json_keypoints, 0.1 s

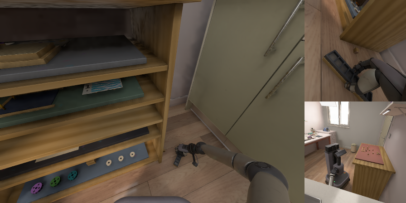R 480 -203 22, 0 0 -100, 55 84 0, 27, tips 13 19 104, 20 59 105, 5 59 105, -8 34 50. Base. Head 0 40. Camera 135 -1 809, 76 0 -64, 0 -100 0
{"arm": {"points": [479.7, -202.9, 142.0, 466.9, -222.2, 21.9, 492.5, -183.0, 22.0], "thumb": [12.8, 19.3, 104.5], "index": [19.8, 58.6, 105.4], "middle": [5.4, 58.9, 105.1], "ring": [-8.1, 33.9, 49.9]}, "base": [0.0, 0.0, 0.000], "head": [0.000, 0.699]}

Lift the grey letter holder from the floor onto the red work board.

{"arm": {"points": [479.7, -203.1, 150.1, 471.0, -216.1, 30.1, 488.5, -189.2, 30.2], "thumb": [13.8, 29.8, 102.5], "index": [19.5, 51.6, 103.4], "middle": [5.2, 53.4, 103.6], "ring": [-8.1, 33.9, 48.5]}, "head": [0.001, 0.700]}
